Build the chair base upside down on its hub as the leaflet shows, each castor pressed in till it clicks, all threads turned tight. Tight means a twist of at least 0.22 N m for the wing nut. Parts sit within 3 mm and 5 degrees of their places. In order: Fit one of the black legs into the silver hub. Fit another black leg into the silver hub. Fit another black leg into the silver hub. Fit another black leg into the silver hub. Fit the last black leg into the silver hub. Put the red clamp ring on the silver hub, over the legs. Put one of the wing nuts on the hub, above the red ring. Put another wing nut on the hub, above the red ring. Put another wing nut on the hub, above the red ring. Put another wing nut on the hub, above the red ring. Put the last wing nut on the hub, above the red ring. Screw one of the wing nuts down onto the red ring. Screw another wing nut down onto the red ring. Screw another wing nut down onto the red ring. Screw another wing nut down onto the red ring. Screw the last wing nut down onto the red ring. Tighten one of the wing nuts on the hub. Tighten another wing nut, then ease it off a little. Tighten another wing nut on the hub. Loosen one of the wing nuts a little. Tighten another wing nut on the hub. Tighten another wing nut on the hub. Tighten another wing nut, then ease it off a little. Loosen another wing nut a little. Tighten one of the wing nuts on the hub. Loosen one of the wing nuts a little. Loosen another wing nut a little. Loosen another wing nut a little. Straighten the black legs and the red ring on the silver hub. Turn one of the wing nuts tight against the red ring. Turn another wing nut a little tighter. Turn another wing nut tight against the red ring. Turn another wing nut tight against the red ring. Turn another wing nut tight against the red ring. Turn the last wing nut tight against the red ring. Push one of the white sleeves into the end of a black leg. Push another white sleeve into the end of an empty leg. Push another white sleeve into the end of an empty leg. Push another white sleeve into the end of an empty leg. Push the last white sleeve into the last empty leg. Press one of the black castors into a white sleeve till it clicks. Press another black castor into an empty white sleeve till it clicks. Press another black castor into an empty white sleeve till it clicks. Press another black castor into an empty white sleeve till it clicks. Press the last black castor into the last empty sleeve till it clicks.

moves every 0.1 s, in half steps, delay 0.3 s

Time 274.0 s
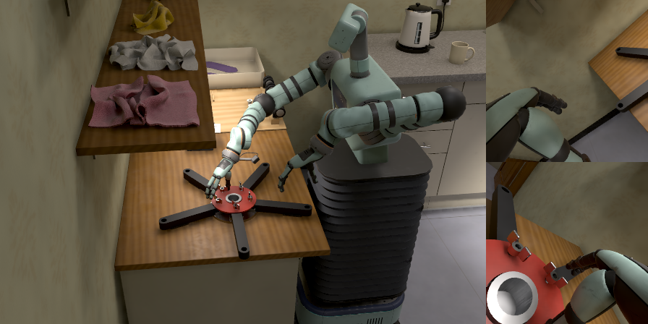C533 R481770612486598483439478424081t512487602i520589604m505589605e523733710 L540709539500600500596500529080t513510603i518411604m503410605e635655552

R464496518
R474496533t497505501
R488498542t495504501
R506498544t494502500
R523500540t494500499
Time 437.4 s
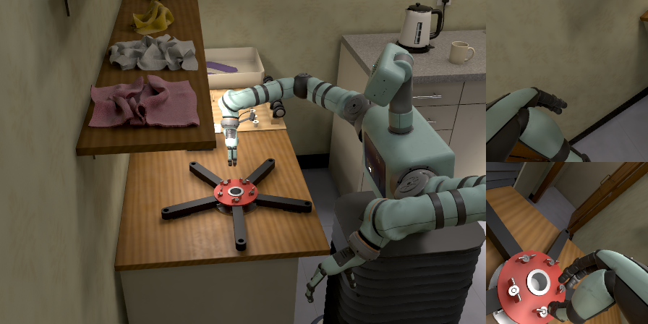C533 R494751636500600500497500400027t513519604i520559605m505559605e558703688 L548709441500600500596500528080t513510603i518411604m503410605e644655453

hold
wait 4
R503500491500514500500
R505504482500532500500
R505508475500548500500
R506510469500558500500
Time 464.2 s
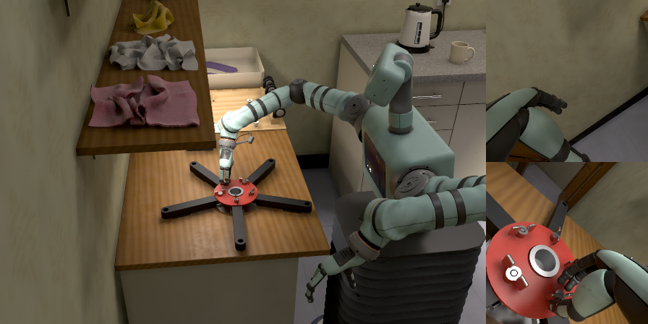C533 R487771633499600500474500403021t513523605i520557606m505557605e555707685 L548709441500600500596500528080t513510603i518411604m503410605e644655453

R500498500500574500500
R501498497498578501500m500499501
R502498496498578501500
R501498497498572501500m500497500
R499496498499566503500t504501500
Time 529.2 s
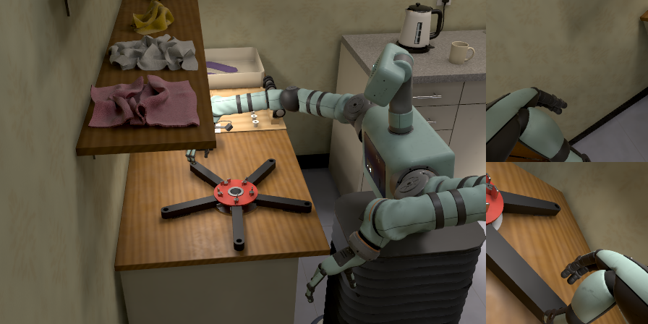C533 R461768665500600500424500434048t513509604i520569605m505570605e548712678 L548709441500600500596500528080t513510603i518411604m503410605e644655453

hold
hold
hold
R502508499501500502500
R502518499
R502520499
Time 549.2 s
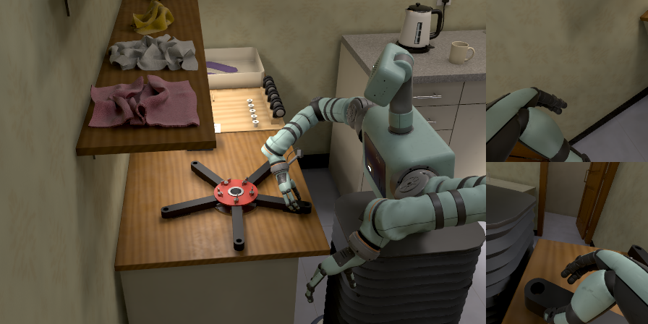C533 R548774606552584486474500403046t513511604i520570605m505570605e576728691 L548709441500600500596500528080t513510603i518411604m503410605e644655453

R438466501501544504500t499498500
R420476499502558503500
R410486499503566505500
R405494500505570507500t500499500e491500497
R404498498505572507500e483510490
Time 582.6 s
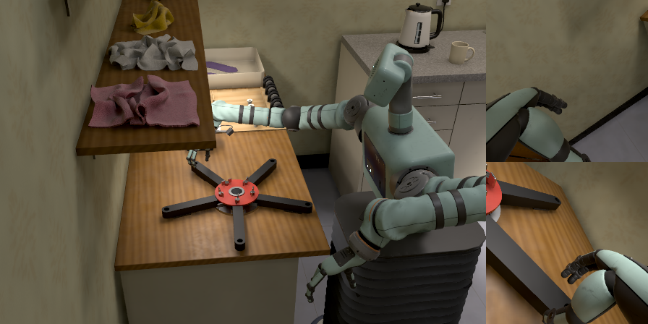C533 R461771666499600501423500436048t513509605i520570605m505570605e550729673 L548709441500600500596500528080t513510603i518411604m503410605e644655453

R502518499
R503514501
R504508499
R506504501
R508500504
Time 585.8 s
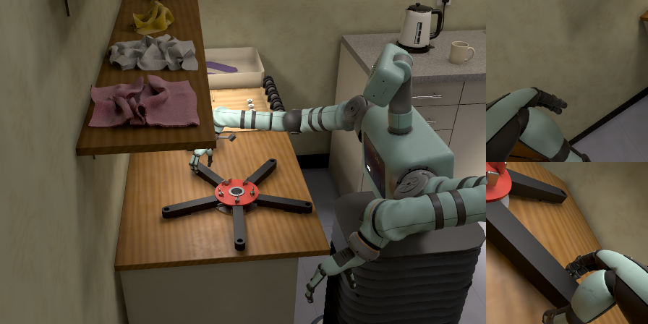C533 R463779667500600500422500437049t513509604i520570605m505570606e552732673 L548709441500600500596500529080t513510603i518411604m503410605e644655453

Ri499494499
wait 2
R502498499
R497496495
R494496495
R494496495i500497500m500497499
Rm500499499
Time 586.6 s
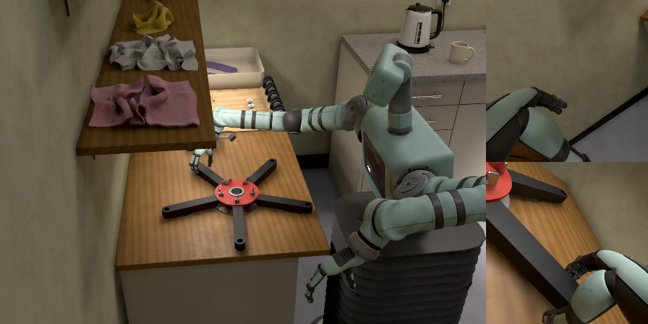C533 R463779667500600500422500437048t513509604i520569605m505569605e552732673 L548709441500600500596500528080t513510603i518411604m503410605e644655453

Ri500503500m500503500
Ri500504501m500504501
Ri500504501m500504501
R502494499
R502484499
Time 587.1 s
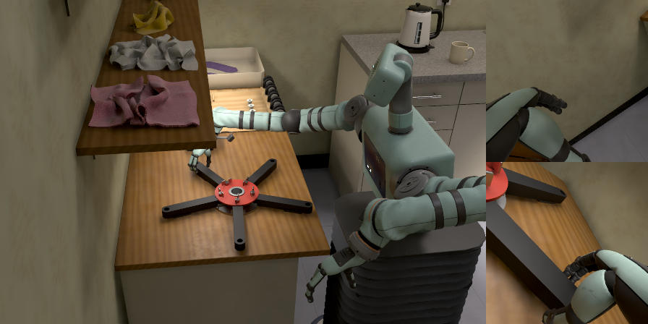C533 R462778666500600500422500437044t513509605i520565605m505565604e550732672 L548709441500600500596500528080t513510603i518411604m503410605e644655453

R502470499
R503456501
R502446496500502500500
R498446482499514498500
R492452467496528498500
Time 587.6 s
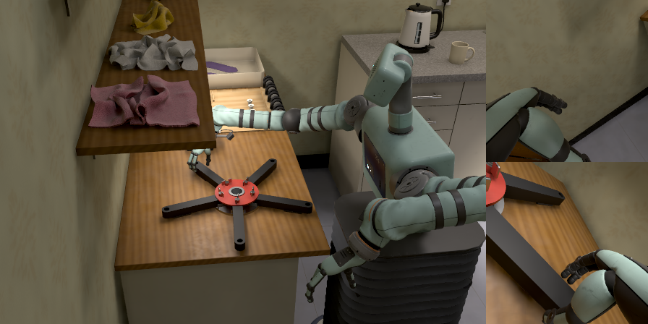C533 R462776666500600500422500437048t513509605i520570606m505570605e550731672 L548709441500600500596500528080t513510603i518411604m503410605e644655453

R488466447492544496500
R485480435489556495500
R483490429489562498500
R482494425487566499500e487518475
R483496422486566500500
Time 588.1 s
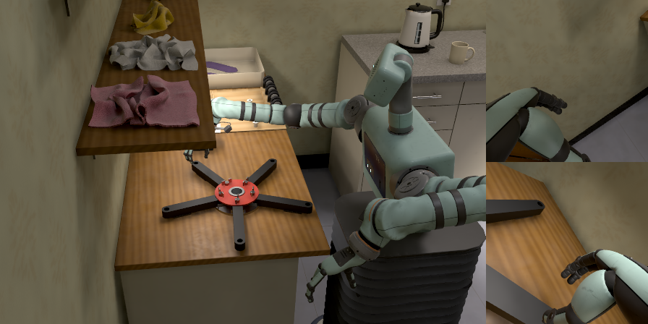C533 R460763659502600497411501455048t513509605i520570606m505570605e551727675 L548709441500600500596500529080t513510603i518411604m503410605e644655453

R483498419487566502500
R483498419488568503500
R483498422487568506500
R483498422488568508500
R485498421488568508500
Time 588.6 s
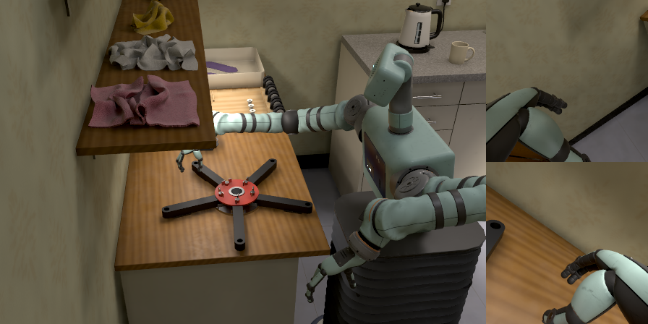C533 R455763637498599485401500515048t513509605i520570606m505570605e547731668 L548709441500600500596500528080t513510603i518411604m503410605e644655453

R485500421491566508500
R486504423492564510500
R487516431494558509500
R490530444496548508500
R497538463498530504500
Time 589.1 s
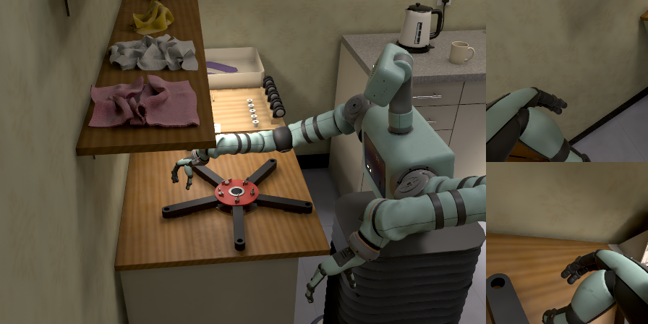C533 R449763615480596481431500572048t513509605i520570606m505570605e537736644 L548709441500600500596500529080t513510603i518411604m503410605e644655453

R501538484499516503500
R502522496
hold
hold
hold
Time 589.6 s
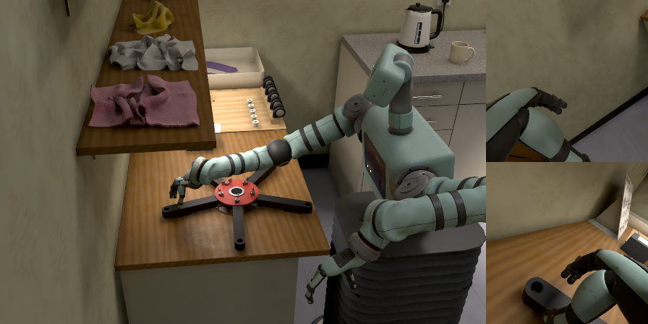C533 R445771602468594488462499593048t513509605i520570606m505570605e534735623 L548709441500600500596500528080t513510603i518411604m503410605e644655453

R502508503499500498500
R501520504
R501522504
R502518503497502499500
R502514503
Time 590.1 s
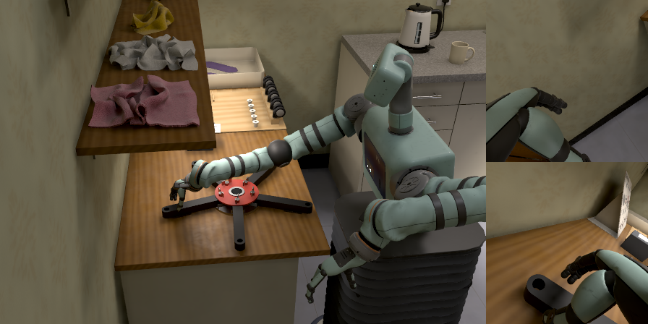C533 R445773602468594488463499593048t513509605i520570606m505570605e534736623 L548709441500600500596500529080t513510603i518411604m503410605e644655453

R502508503500500500500
R502504506
R501500512
R499498513
R498498511
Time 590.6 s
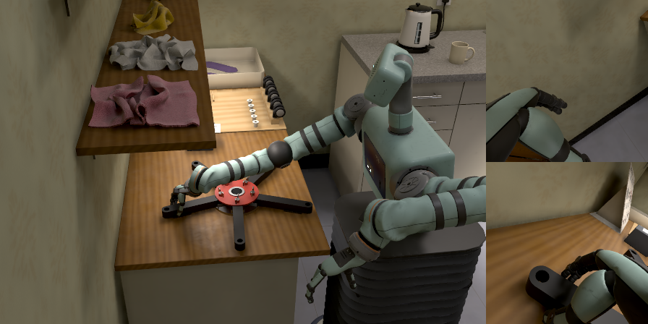C533 R445778602469594487463500593048t513509605i520570606m505570605e534736622 L548709441500600500596500528080t513510603i518411604m503410605e644655453

R498496508
R500496507
hold
R502496506
hold
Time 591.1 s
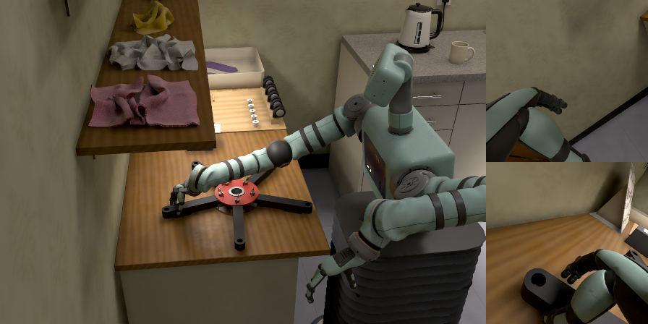C533 R444779605469594487463500593049t513508605i520570606m505570605e534736623 L548709441500600500596500528080t513510603i518411604m503410605e644655453

Rt500503500
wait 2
R501498504t500504500
Rt500505500
hold
Rt501506500
hold
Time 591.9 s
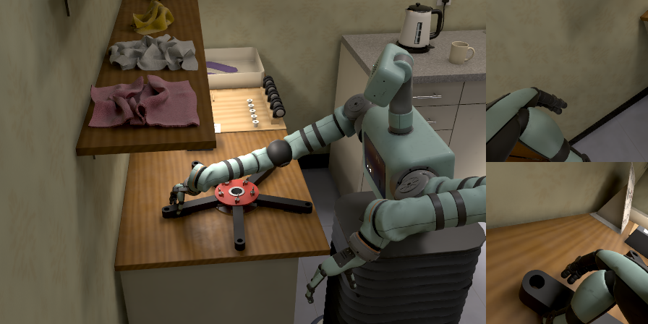C533 R444779605469594487463500593051t512506604i520570606m505570605e534736623 L548709441500600500596500528080t513510603i518411604m503410605e644655453

Rt501507500
hold
R502496506
Rt501508499
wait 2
R502496506
Rt500508500
R501496504
R504496499t500509500
R507496493
R506496491
R506496491
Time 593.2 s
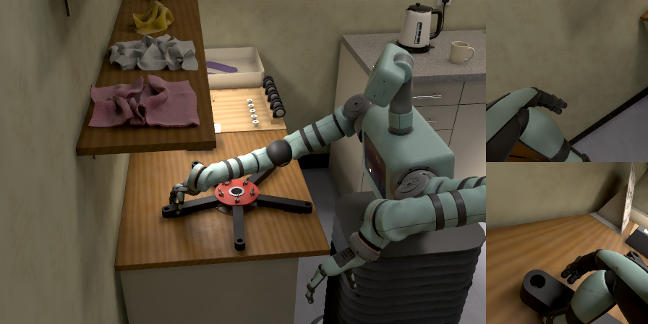C533 R444779605469594487463500593049t513508604i520570606m505570605e534736623 L548709441500600500596500528080t513510603i518411604m503410605e644655453

Rt500503500e497494499
Rt500499500
Rt500495500
Rt500494500
R503494501
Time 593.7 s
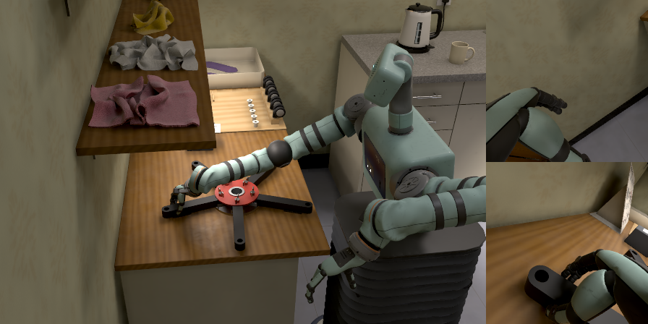C533 R445779603469594488463500593042t513515604i520570606m505570605e534736623 L548709441500600500596500528080t513510603i518411604m503410605e644655453

R503484501
R504468502t500504500i500498499m500497500
R504446502t500506500i500493499m500492500
R505428504500498500500i500490500m500490500
R511416509502486499500t500504500i500496500m500495500
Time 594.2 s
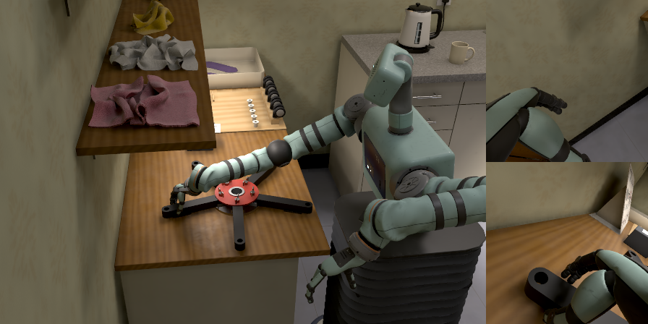C533 R445777603469594487463500593047t513510604i520569606m505570605e533735623 L548709441500600500596500528080t513510603i518411604m503410605e644655453

R519412516502470496500t500504500i500496500m500496500e500498546
R527428522502456496500e506502566
R533450526503446493500t500499500i501500500m500499500e515506575
R538470530505438494500t500504500i500498500m500498500e522506582
R540488531505434494500t500501500i500499500m500499500
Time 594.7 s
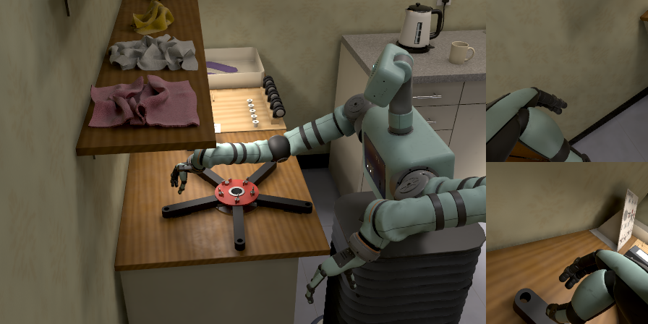C533 R448756605472595484449500586031t513517604i520561605m505560605e533735629 L548709441500600500596500528080t513510603i518411604m503410605e644655453

R542496529505432494500t500503500m500499500
R542498529507430495500t500507499i500497500m500497499
R542498529507430495500t500501500i501500500m500501500
R543498531508432497500i500501500
R543498531509432499500i500501500
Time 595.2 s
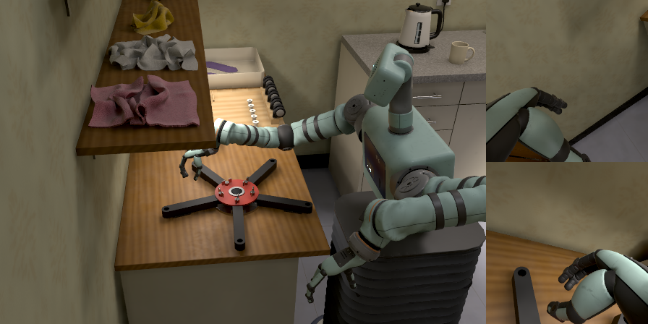C533 R459751612489597478409499541026t513520604i520559605m505558605e540737652 L548709441500600500596500528080t513510603i518411604m503410605e644655453

R542498529507430500500
R543498527507430500500
R544500528507430500500
R544498528506430501500e517496522
R544498528505432504500e516500516
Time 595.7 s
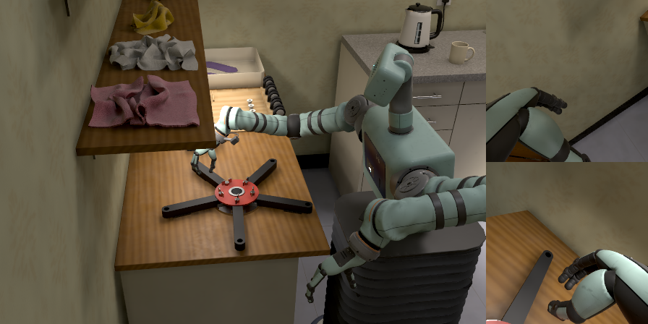C533 R471751620503599485403499476026t513520604i520559605m505559605e550735669 L548709441500600500596500528080t513510603i518411604m503410605e644655453

R544498528505432504500e512496514
R544498528505432504500
R545500527505432507500
R544498528505432507500
R540498526503438505500
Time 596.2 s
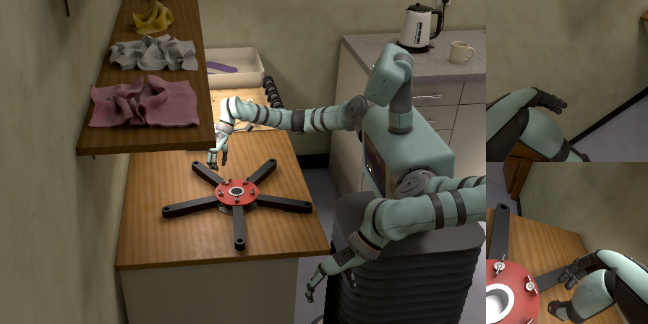C533 R483751628506600495438500421026t513520604i520559605m505559605e555734675 L548709441500600500596500528080t513510603i518411604m503410605e644655453

R535498522501446504500
R530498518499456503500
R521498512501468502500
R510498508500484500500
hold
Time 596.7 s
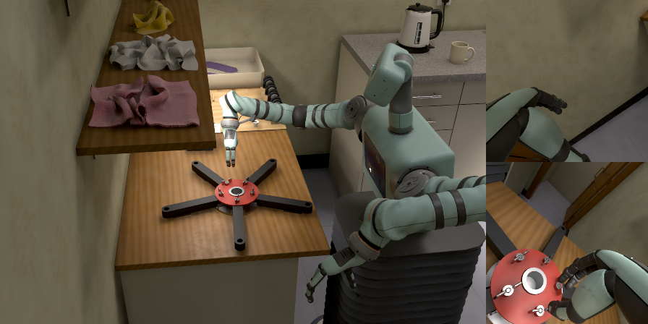C533 R493751635500600500491500400026t513520604i520559605m505559605e558730679 L548709441500600500596500528080t513510603i518411604m503410605e644655453

R503498501
hold
R506498498e499508496
R524502489501504497500
R543506478500508493500
R563510469499510488500
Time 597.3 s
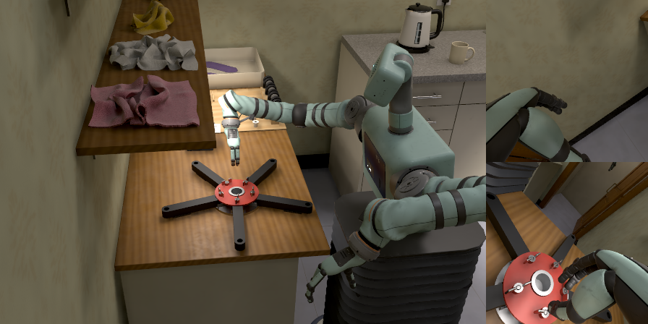C533 R495751636500600500502500400026t513520604i520559605m505559605e558729680 L548709441500600500596500528080t513510603i518411604m503410605e644655453

R581514459499512484500
R592518454499512481500e546520517
R600520451499514481500e549522515
R600520448496516481500e551520514
R600518448496514481500t500497500i500503500m500503500e548520510
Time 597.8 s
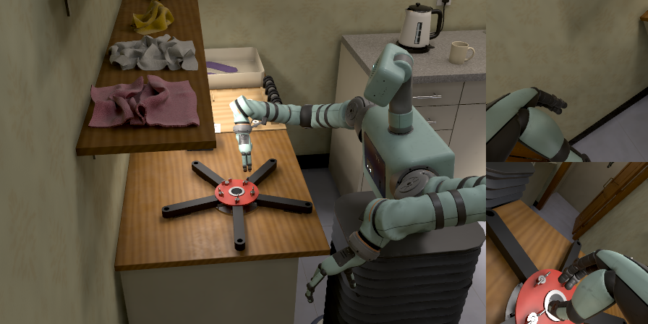C533 R509754629508600500494500400026t513520604i520559605m505559605e565732683 L548709441500600500596500528080t513510603i518411604m503410605e644655453

R598518452496514481500t500491500i500509500m500508500e548522506
R590522455495514482500t500489500i500511500m500510500
R576532462494512485500
R560542471497508488500
R536544482497504492500i500501500
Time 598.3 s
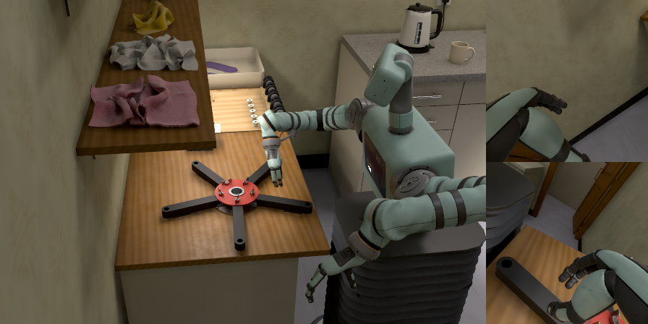C533 R536760615524597496480501402033t513517604i520562605m505562605e579738687 L548709441500600500596500528080t513510603i518411604m503410605e644655453

R517540493
R506522498e515520490
Re505510494
hold
hold
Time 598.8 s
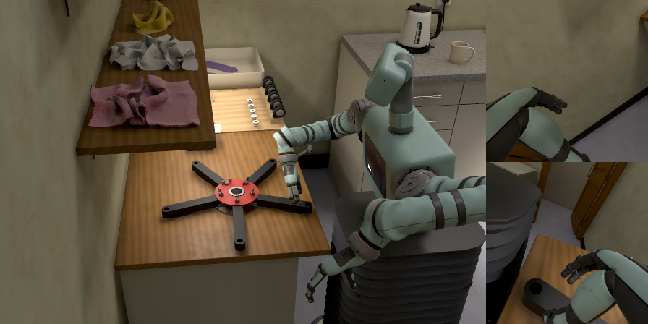C533 R550771608533594492474500403048t513509604i520570605m505570605e590746685 L548709441500600500596500528080t513510603i518411604m503410605e644655453

R501508502
R501518502500502500500
R501522502
R501520502
R500514500
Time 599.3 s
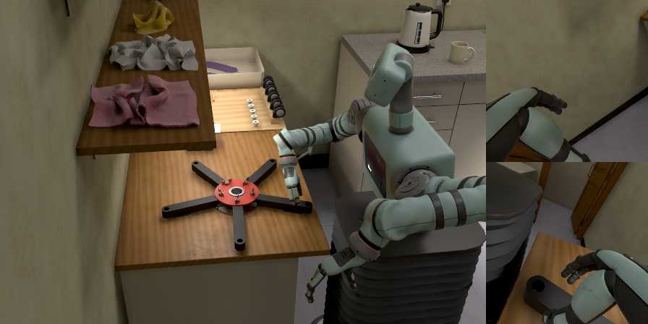C533 R550773608533594492474500403048t513509604i520570605m505570605e591747684 L548709441500600500596500528080t513510603i518411604m503410605e644655453

R500510500
R498504494
R498500487
R498498487
R499498488
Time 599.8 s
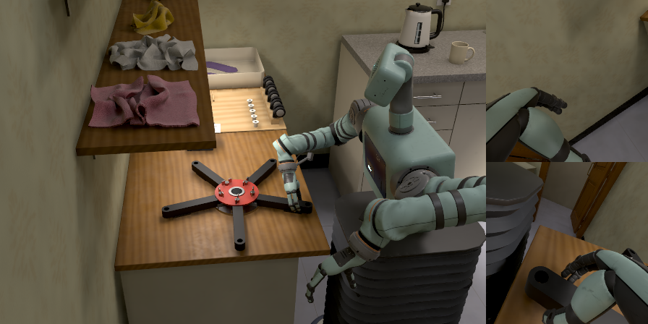C533 R550778608533594491473500404048t513509604i520570605m505570605e593750682 L548709441500600500596500528080t513510603i518411604m503410605e644655453

R499498491
R498496494500500500500t500502500
R499498496t500504500
R501498497t500505500
Rt500506500
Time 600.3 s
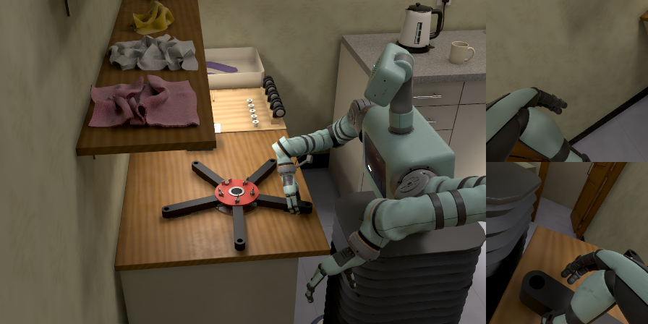C533 R549779605533594491473500404052t513506604i520570605m505570605e591751680 L548709441500600500596500528080t513510603i518411604m503410605e644655453

Rt499507500
R503498505
R504498509t499508500e508502502
R505496507e507502500
Rt500505500
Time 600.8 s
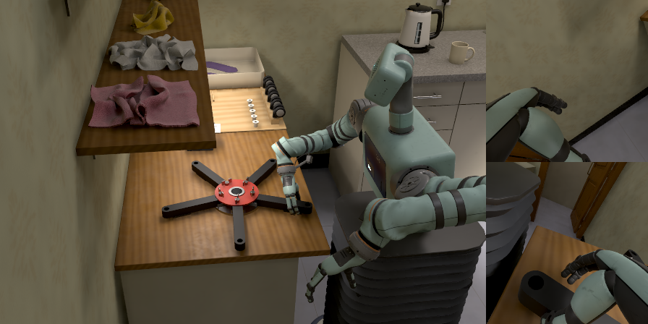C533 R549779605533594491473501404052t513506604i520570605m505570605e590751680 L548709441500600500596500528080t513510603i518411604m503410605e643655453

R501498502t500504500
hold
R500494500t500503500
R502484499
R502470499t500502500
R500454500
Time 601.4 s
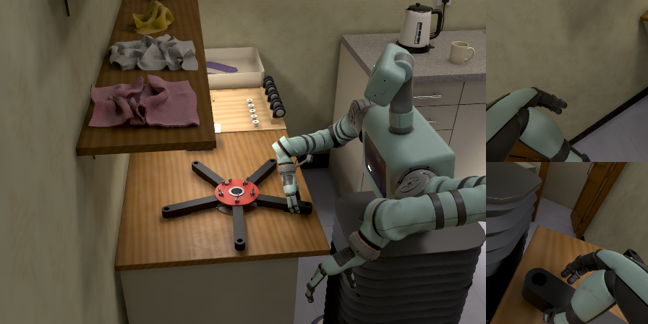C533 R549779606533594491473500404047t513511605i520570605m505570605e592751680 L548709441500600500596500528080t513510603i518411604m503410605e644655453

R498446497500502500500t500502500
R487446487501512502500t500498500e469484504
R470450477502524506500t500497500
R450466459502538511500
R434484446506550513500e448522460
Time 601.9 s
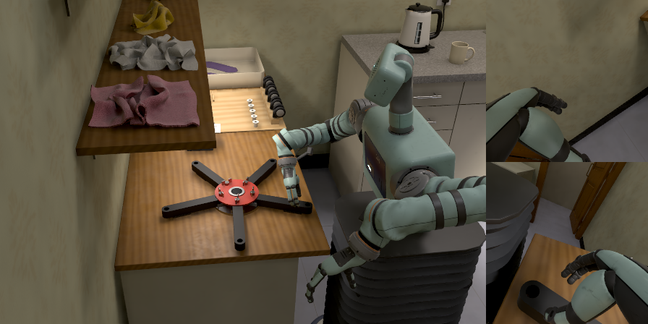C533 R548770606532594491472501404045t513512605i520570605m505570605e587746683 L548709441500600500596500528080t513510603i518411604m503410605e644655453

R423494437510560515500e436530442
R416496431511564516500e425530426
R413496429513566515500e418526408
R411496427513568513500e415516393
R414498428515566511500e420508383
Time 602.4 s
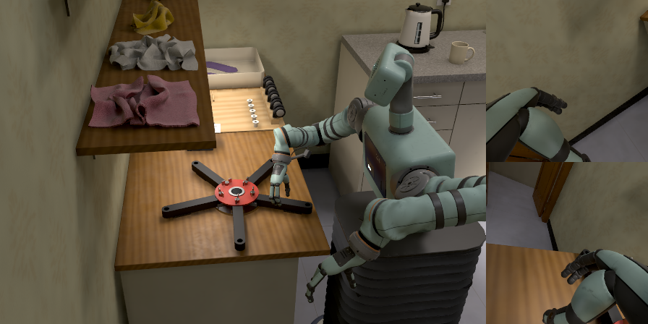C533 R533763593519597487437502422048t512509605i520570605m505570605e573749675 L548709441500600500596500529080t513510603i518411604m503410605e644655453

R420500433517562510500
R434512443514552510500
R449526455512540507500
R470536474508524504500
R486538490504512502500
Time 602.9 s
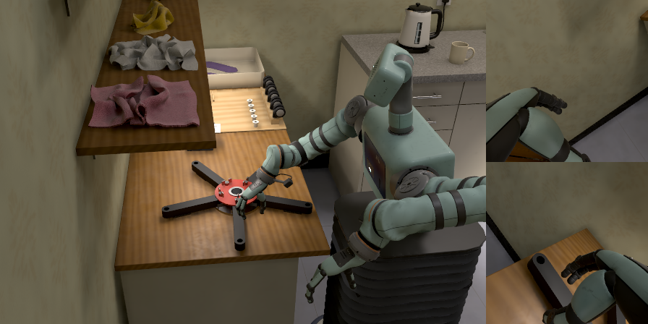C533 R508763574504600495404502473048t512509605i520570605m505570605e550752646 L548709441500600500596500529080t513510603i518411604m503410605e644655453

R496524498
R501508502
hold
hold
R503508501498502501500
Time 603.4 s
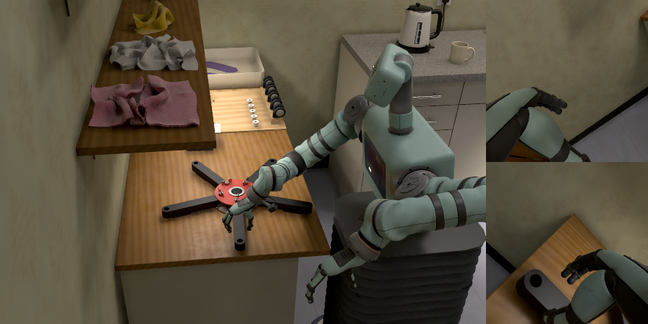C533 R499771567501600501400501495048t512509605i520570605m505570605e548753634 L548709441500600500596500528080t513510603i518411604m503410605e644655453

R504518502
R502520503
R502520503
R502516503
R499510503
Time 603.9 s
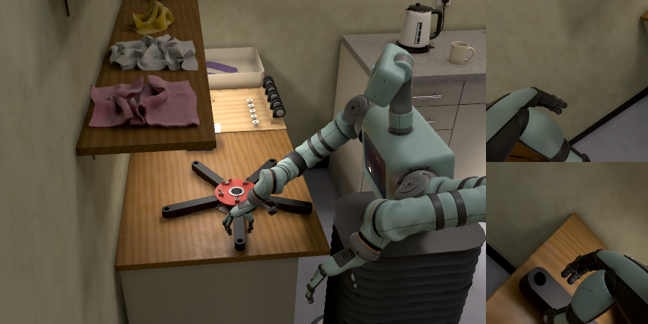C533 R500774567500600500400500495048t512509605i520570605m505570605e549754635 L548709441500600500596500528080t513510603i518411604m503410605e644655453

R494504502
R488500501
R486498500
R487496502
R489496502
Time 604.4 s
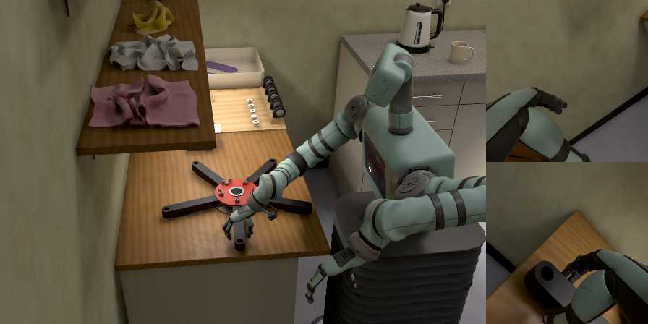C533 R499779567500600500400500495048t512509605i520570605m505570605e549754636 L548709441500600500596500528080t513510603i518411604m503410605e644655453

R494496502
R497496502t500504500
R497498502t500505500
Rt500506500
Rt500508500
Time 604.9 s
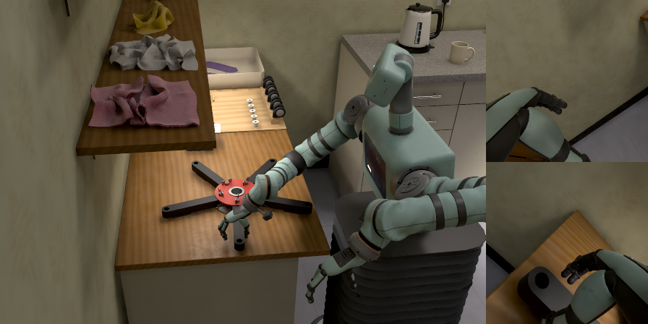C533 R496779567500600500400500495052t513505605i520570605m505570605e548753635 L548709441500600500596500528080t513510603i518411604m503410605e644655453

R507496503t500509500
R512496504t500510500e501500504
hold
R504496502t500506499
hold
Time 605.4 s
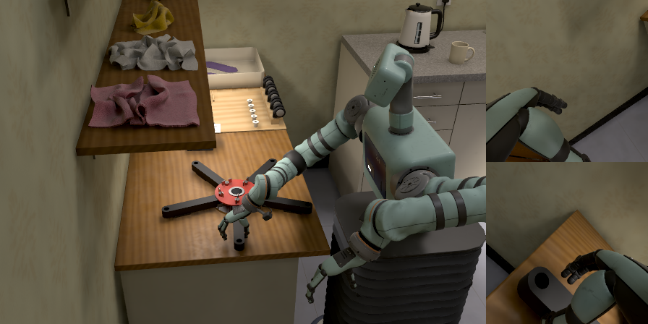C533 R496779567500600500400500495051t513506605i520570605m505570605e548753635 L548709441500600500596500528080t513510603i518411604m503410605e644655453

hold
R501484502
R501468502t500504500
R501452502
R498444504498504501500
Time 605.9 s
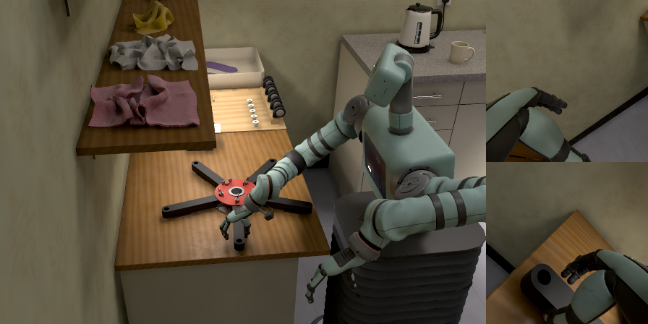C533 R497778567500600500400500495047t513510604i520570605m505570605e548753636 L548709441500600500596500528080t513510603i518411604m503410605e644655453

R485444513496514501500t500498500
R466450525493524500500t500496500
R448466541491538501500e485484496
R431482555488550503500
R418492564485558506500
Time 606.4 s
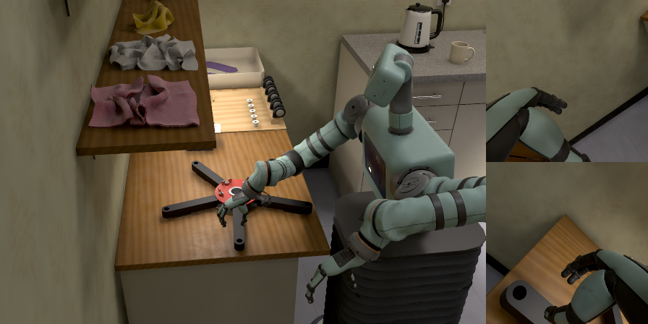C533 R494765569500600497400500503045t513512604i520570605m505570605e546752633 L548709441500600500596500528080t513510603i518411604m503410605e644655453

R411498568484564509500
R408498568484566511500
R408496568485568513500e474468486
R413496567489566515500e470460484
R419500563491560516500
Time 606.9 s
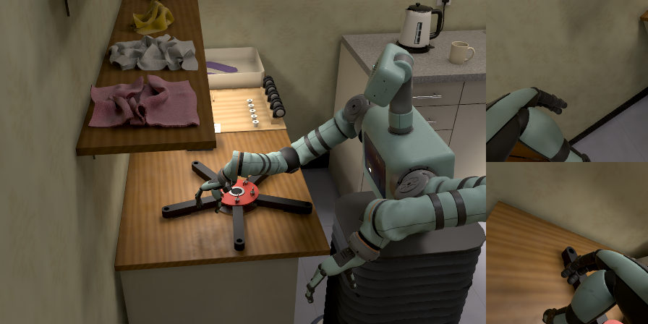C533 R472762584491599486415500553048t513510604i520570605m505570605e542748631 L548709441500600500596500528080t513510603i518411604m503410605e644655453

R430514553493552515500
R445528540495540513500
R468534527497524509500
R486536515499512506500
R497522507
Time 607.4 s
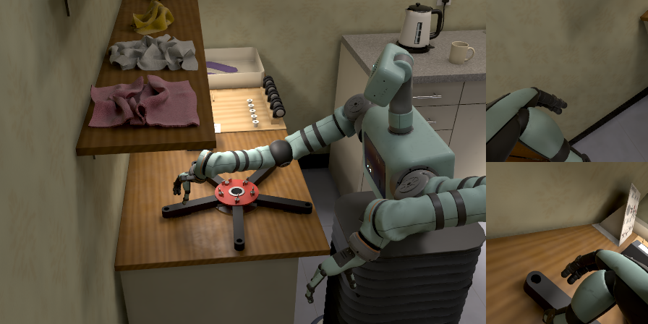C533 R450764599474595485453501588048t513509604i520570605m505570605e535737626 L548709441500600500596500528080t513510603i518411604m503410605e644655453

hold
hold
hold
R501510502
R500522500
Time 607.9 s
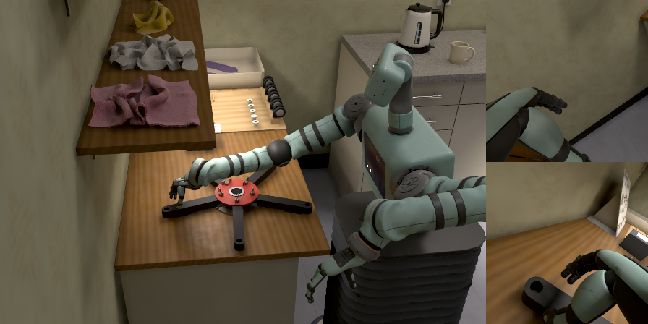C533 R445771603468594488464500593048t513509604i520570605m505570605e533735623 L548709441500600500596500528080t513510603i518411604m503410605e644655453

R503522501
R503518501
R502514503
R502508503
R500504510
